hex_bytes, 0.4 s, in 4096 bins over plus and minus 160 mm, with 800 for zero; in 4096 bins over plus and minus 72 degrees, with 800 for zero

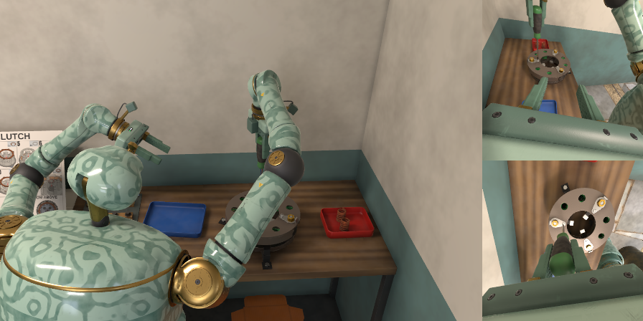R 76 719 1147, 2 100 0, 41 0 -91, 29. L -216 706 1102, 88 42 -23, -26 0 -97, 52. Base. Camera 991, 1 55 84, 100 -2 0

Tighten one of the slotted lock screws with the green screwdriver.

7DF815808820808319FFE800800800800800800860800800800
